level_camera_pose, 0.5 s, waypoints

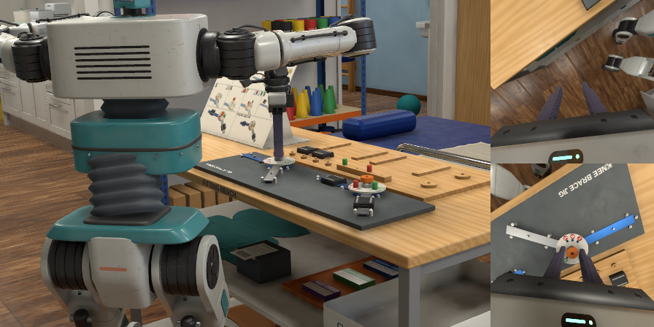R 72 463 1996, 0 100 0, 4 0 100, 36. L -401 361 2122, 0 100 0, 15 0 -99, 50. Base. Camera 522, -1 24 97, 100 4 0
R518616749500600500504500600036 L400590781500600500515500401050 B500500500

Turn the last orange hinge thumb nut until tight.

R518616749500600500411500545036
